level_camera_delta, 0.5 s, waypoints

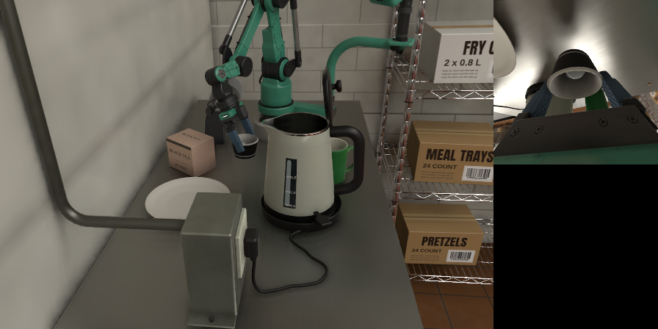R -21 482 1030, 37 91 -17, 38 2 92, 67. Camera 574, -2 47 88, 100 4 0

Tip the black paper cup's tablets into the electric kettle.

R516423459492475511499
